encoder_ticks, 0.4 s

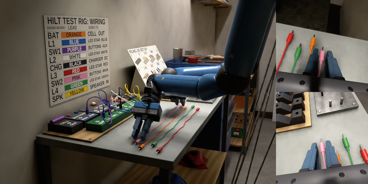R joints -19 5 82 -45 -102 -74, 438 -258 877, -1 -74 -67, -100 1 0, 20. L joints -23 6 81 -45 -105 -71, 437 231 876, -1 74 -67, 100 1 0, 20. Torso joints 776. Base. Camera 43 1092 1236, 41 -89 -22, -91 -42 -1
1834,2100,2984,1531,885,1203,20,1789,2115,2965,1539,859,1239,20,776,0,0,2048

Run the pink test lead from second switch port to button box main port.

1835,2107,2955,1535,900,1219,20,1790,2120,2939,1543,875,1254,20,776,0,0,2048
